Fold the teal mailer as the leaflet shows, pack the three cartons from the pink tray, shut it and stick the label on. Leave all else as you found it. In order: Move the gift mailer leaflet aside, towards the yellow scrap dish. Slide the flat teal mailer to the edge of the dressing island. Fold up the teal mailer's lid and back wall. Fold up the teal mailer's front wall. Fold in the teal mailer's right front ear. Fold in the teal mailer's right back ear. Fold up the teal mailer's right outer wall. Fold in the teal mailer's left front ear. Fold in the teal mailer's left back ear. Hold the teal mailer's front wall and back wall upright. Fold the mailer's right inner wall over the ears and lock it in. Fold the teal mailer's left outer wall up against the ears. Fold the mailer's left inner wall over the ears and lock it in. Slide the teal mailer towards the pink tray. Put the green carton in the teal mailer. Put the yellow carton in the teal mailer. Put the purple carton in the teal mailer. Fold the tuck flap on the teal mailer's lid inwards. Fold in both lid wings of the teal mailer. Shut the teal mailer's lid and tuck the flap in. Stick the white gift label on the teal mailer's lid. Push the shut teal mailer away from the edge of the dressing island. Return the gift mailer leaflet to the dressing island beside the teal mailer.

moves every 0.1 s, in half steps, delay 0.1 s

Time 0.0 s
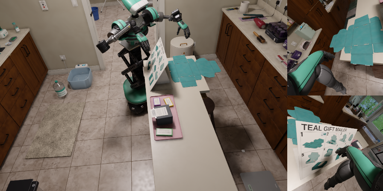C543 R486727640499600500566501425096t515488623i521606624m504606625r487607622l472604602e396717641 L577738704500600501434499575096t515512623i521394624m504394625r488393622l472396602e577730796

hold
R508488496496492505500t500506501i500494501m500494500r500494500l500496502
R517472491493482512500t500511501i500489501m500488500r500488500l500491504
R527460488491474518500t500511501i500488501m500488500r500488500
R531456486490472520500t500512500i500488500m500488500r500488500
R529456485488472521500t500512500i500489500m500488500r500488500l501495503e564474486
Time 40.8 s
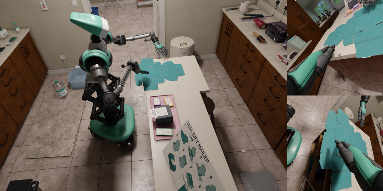C543 R472773582510596475527521594029t556604574i527643597m505653602r482645597l460623585e420749505 L524785693511597477456525586030t555396574i527357597m504347602r482355597l460377585e429748720

R489502504496468495500 L544546489480524487500
R489504504498468496500 L531540483485516491500
R488502503498464496500 L515522491492506497500
R485502503497462498500
R485502503495464496500 L499500502500500500500
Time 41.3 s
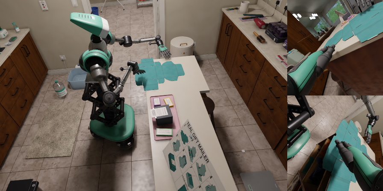C543 R470773583520595477501523597029t556604574i527643597m505653602r482645597l460623585e421747504 L531792691513593465468538587030t555396574i527357597m504347602r482355597l460377585e441745710

R490512503497472498500
R496526502498486499500
R500536500501496496500
R501536498502498491500
R501532498503496487500
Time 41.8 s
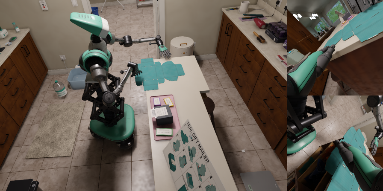C543 R468779584527594480486525596029t556604574i527643597m505653602r482645597l460623585e418747503 L531792691513593465469538587030t555396574i527357597m504347602r482355597l460377585e441745710

R500530500503496487500m500499502
R500524500501498488500m500499502
hold
Rm500500501
R500500500
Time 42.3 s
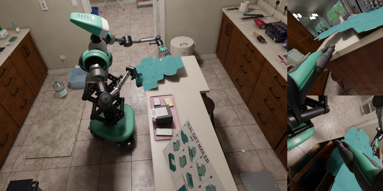C543 R469784584535592482486524596029t556604574i527643597m504653602r482645597l460623585e414746501 L531791691513593465469538587030t555396574i527357597m504347602r482355597l460377585e441745710

Rm501500500
L502500481
Rm501500499 L506502444502504501500
Rm501501499 L508504415500506503500
Rm501499500 L510504406499506504500
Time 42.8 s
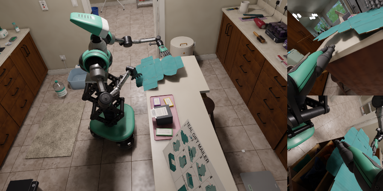C543 R469784584535592482486524596030t556604574i527643597m504654601r482645597l460623585e414746501 L532792684512593465470537588030t555396574i527357597m504347602r482355597l460377585e442747707

Rm501498501 L510504406499506504500
Rm500498502 L511500405498506503500
Rm500498502 L510502406499506502500
L511502405500506503500e519498462
Rm500498503 L508494425500504503500e516494472
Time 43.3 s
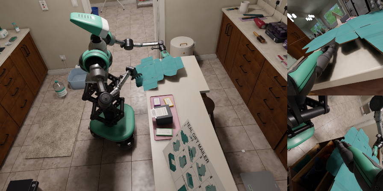C543 R469784584535592482486524596030t556604574i527643597m505654601r482645597l460623585e414746501 L534793659507593464473537589030t555396574i527357597m504347602r482355597l460377585e446749697

Rm500498503 L502480461499502502500
L495474491496502499500
Rm499500500 L490482500494504498500
R497494500502504504500 L491490498494504498500
R497484500506510512500
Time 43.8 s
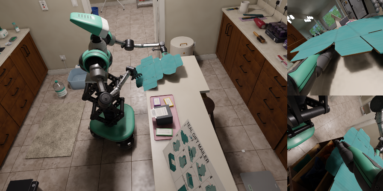C543 R468784584534592482486524596029t556604574i527643597m504653603r482645597l460623585e414746501 L533789651506592461476540589030t555396574i527357597m504347602r482355597l460377585e446749697

R496478499506516518500m500501499
R494476501508518519500
R492476501508518519500
R492476501510518520500
R502482507512520517500
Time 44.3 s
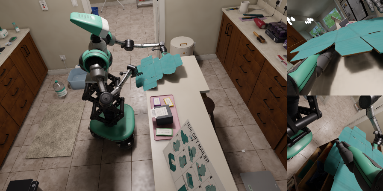C543 R466778584516598485498516599029t556604574i527643597m504654602r482645597l460623585e415746502 L533789651506592460477540589030t555396574i527357597m504347602r482355597l460377585e446749697

R518494516514524511500e500522513
R527502524518528506500
R529504528520528503500
R532504527520528503500
R532504527520528503500
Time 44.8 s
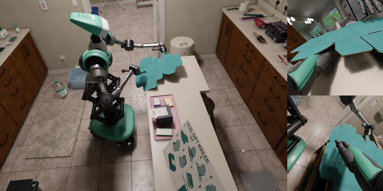C543 R472778590507600498521500598029t556604574i527643597m504654602r482645597l460623585e415752506 L533789651506592460477540589030t555396574i527357597m504347602r482355597l460377585e446749696

R529504528520528503500
R529504528519528502500
R523510526518526499500
R511524521515522497500
R501534516512518494500
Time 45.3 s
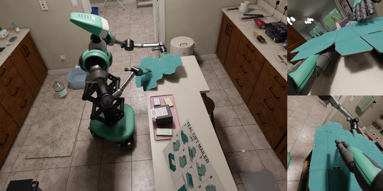C543 R479780597507599512542487590029t556604574i527643597m504654602r482645597l460623585e412758510 L533789651506592460477540589030t555396574i527357597m504347602r482355597l460377585e446749696

R496538515511516493500
R496536512509514495500
R498534506
R499532502r500499501
R500528500
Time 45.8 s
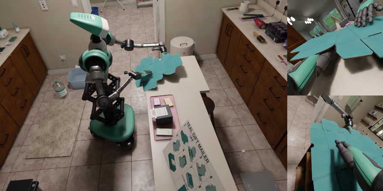C543 R478790600513597519551477583030t556604574i527643597m504656599r482647595l460623585e404761511 L533789651506592460477540589030t555396574i527357597m504347602r482355597l460377585e446749696

R500522500
Rr501496505
Rm501496505r501495506
Rm501495506
Rm501494507r501494507
